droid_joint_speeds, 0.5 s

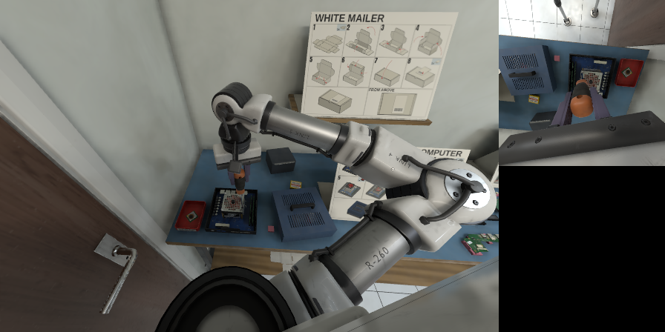R joints 83 104 -66 130 -64 99 -127, 559 -85 253, 0 -1 -100, 3 100 -1, 31. Torso joints 676. Base. Head -16 45. Camera 248 -23 620, 68 -20 -71, -28 -96 0

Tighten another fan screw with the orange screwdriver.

[0.00, -0.04, 0.01, 0.01, -0.02, 0.02, -0.60, 0.80, -0.003, 0.000, 0.000, 0.000, 0.00, 0.00]
